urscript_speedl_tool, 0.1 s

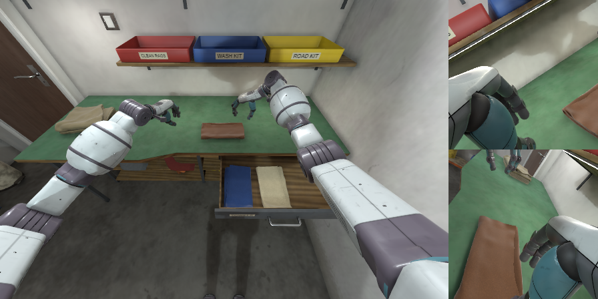R 109 534 747, -10 99 4, -94 -11 33, 62, tips 21 17 153, 30 99 155, 6 100 155. L -268 502 665, 15 93 34, -18 36 -92, 32, tips 22 -32 153, 30 -84 155, 6 -84 154. Base. Head 0 49. Camera 1464, 0 75 66, 100 0 0

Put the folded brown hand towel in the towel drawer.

speedl(in_tool([0.023, -0.003, 0.005, 0.01, 0.07, -0.53]), a=5) # right
rq_move(121) # right
set_thumb([0.000, 0.000, 0.000]) # right
set_index([0.000, 0.000, 0.000]) # right
set_middle([0.000, 0.000, 0.000]) # right
speedl(in_tool([-0.043, 0.085, -0.055, 0.10, -0.17, 0.00]), a=5) # left
rq_move(186) # left
set_thumb([0.000, 0.000, 0.000]) # left
set_index([0.000, 0.000, 0.000]) # left
set_middle([0.000, 0.000, 0.000]) # left
set_base([0.000, 0.000, 0.00])
set_head([0.00, 0.00])
